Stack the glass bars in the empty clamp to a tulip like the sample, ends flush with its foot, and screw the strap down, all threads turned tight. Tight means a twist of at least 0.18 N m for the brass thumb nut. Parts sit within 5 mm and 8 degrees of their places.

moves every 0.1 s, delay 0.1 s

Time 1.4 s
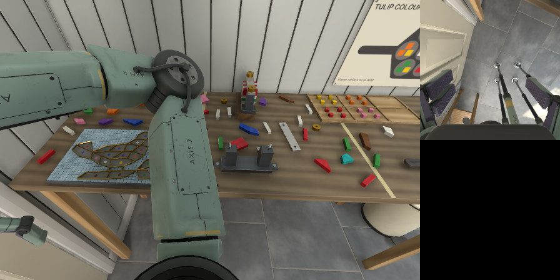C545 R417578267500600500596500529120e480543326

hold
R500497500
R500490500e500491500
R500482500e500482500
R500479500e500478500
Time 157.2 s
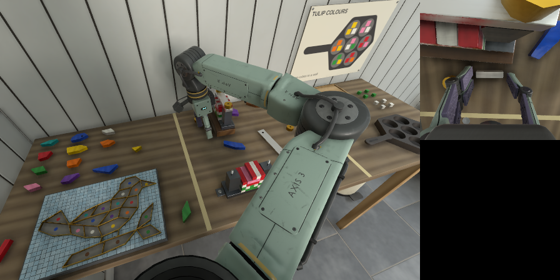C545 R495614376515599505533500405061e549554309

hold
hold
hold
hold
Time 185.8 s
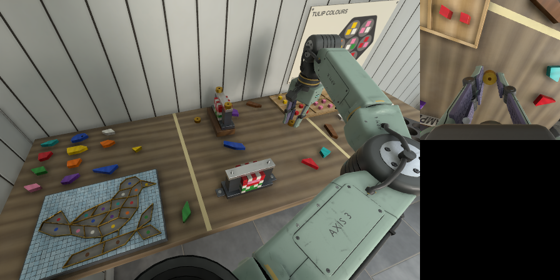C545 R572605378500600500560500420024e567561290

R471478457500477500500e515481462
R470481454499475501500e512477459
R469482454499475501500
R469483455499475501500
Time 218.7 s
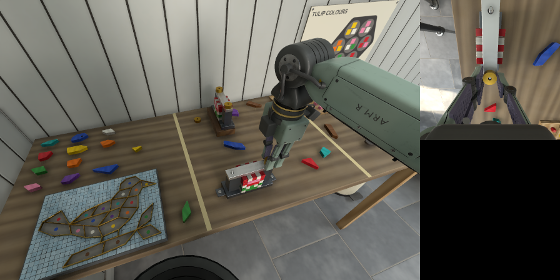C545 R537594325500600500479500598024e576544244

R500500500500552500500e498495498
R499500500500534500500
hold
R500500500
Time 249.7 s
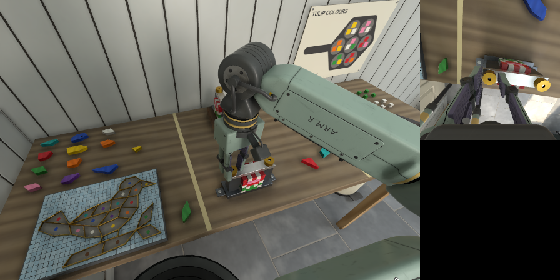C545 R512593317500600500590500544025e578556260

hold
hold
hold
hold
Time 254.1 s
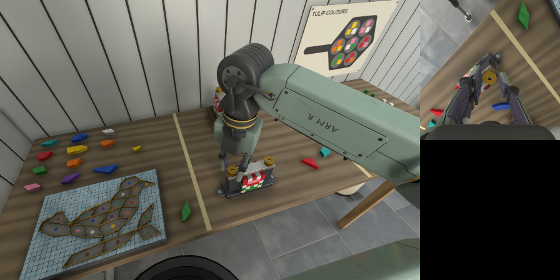C545 R512594317500600500406500534032e577551258

R500500500500444500500e500498498
R500500500500444500500e501502500
R500500500500442500500e501502500
R500500500500442500500e500498498
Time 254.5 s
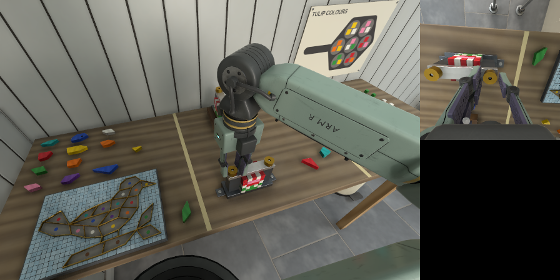C545 R512594317500600500416500446032e578552258

R500500500500442500500e500501500
R500500500500442500500e500502501
R500500500500443500500e500498499
R501500500500443500500e500501501
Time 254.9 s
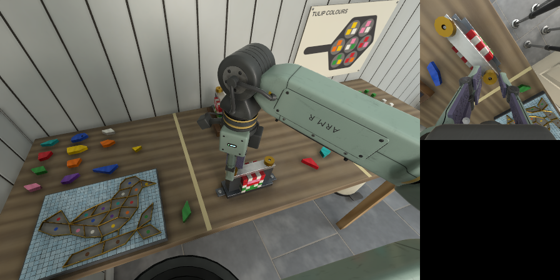C545 R512594317500600500473500404032e577552258

R500500499500444500500e501502500
R500500500500442500500e499498499
R500499500500443499500e499494498
R500500500500443500500e500500500
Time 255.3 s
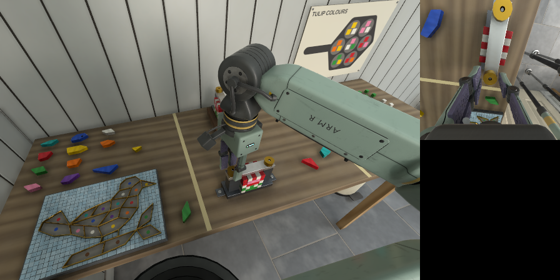C545 R512594317500600500561500421032e577551257

R500500500500442500500e500501501
R500500501500442500500e500499500
R500500500500442500500e500501501
R500501500500444500500e503514507
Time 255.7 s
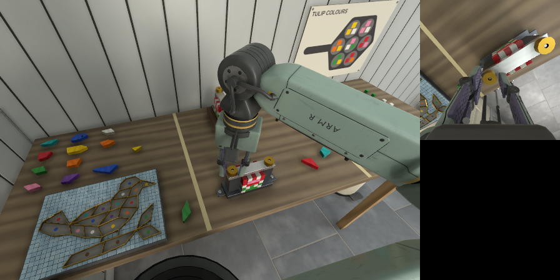C545 R512594317500600500600500492032e577551258

R500500500500456500500
R500500501500476500500
hold
hold
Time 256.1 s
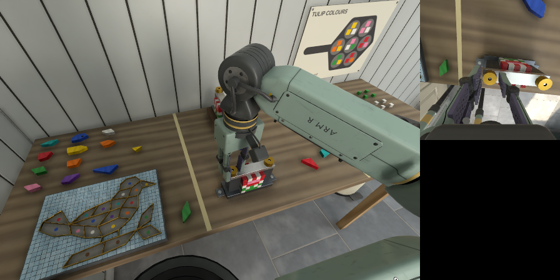C545 R512594317500600500591500541032e578557260

hold
R500500499500500500468
hold
hold
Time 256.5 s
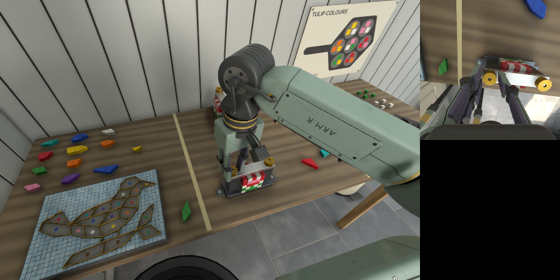C545 R512594317500600500591500542028e578557261

hold
hold
hold
hold
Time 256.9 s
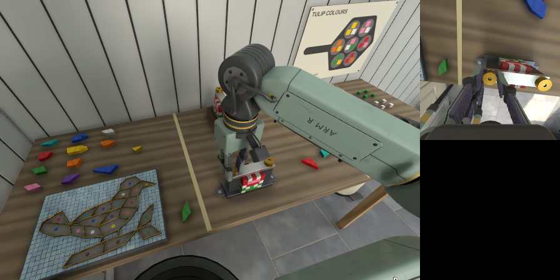C545 R512594317500600500591500542024e578557260

hold
R500499500500512500500
R500500500500533500500e497480489
R500500500500549500500
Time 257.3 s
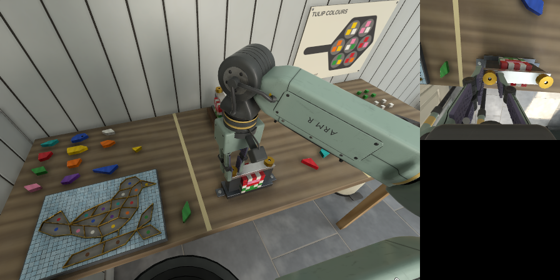C545 R512594317500600500595500531024e578556260

R500500500500555500500
R500500500500555500500
R500500500500556500500e494482490
R500500500500554500500e497491495
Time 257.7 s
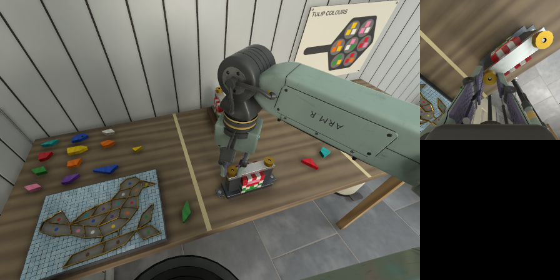C545 R512594317500600500589500454024e576544254

R500500500500554500500e499496497
R500500500500555500500e500500500
R500500500500555500500e502506503
R500500500500555500500e500500500
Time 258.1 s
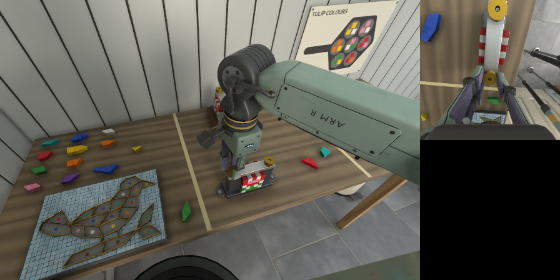C545 R512594317500600500520500402024e575542253

R500500500500555500500e499498499
R500500500500555500500e501502501
R500500500500556500500e502504502
R500500501500555500500e500499500
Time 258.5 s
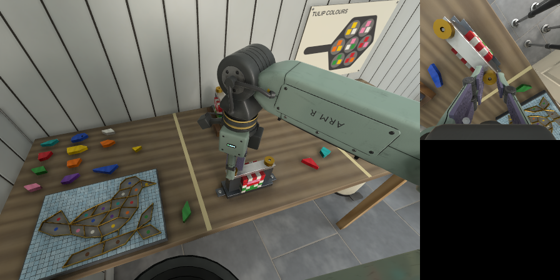C545 R512594317500600500443500418024e575543253

R500500501500555500500e500499499
R500500501500555500500e500500500
R500500501500556500500e500498499
R500500501500556500500e501499499
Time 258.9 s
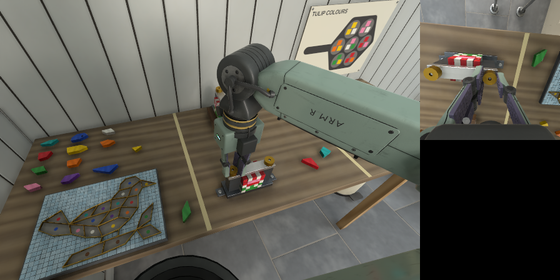C545 R512594317500600500401500483024e575542253

R500500501500555500500e501501500
R500500501500556500500e501501500
R500500501501556500500e501502500
R500500500501556500500e500500499
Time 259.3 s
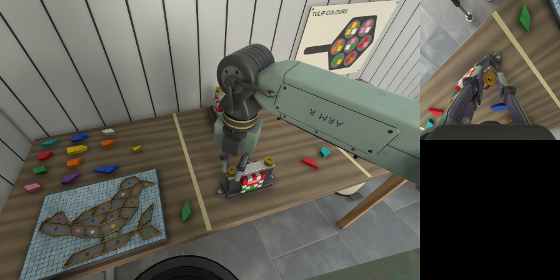C545 R512594317500600500413500549024e575542253

R500500500500557500500e500498498
R499500499499556501500e500500500
R500500501500555500500e500499500
R500500500500545500500e501502501
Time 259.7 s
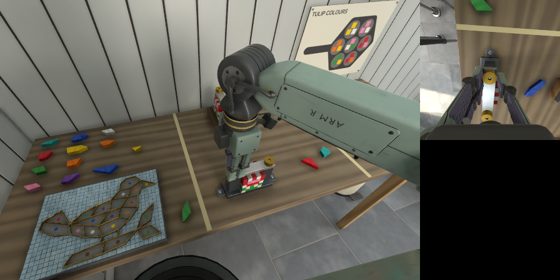C545 R512594317500600500484500599024e575542253

R500500500500524500500
hold
hold
R500500500500501500513
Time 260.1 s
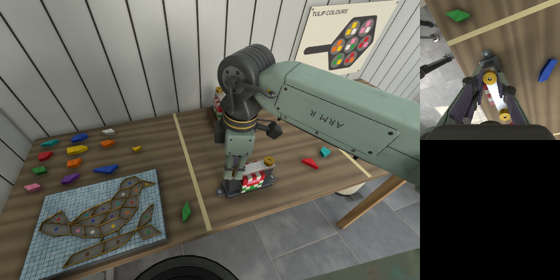C545 R512594317500600500504500600024e575543253

hold
hold
hold
R500499500500500500533
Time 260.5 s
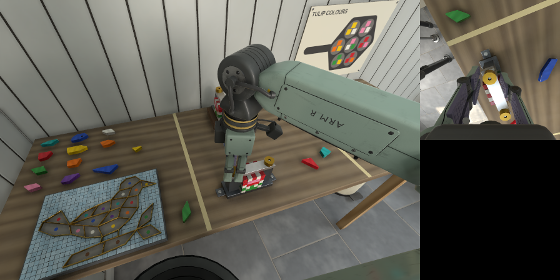C545 R512594317500600500505500600037e575543253

R500493500
R500485500
R500473500e497494502
R500461500e497494505
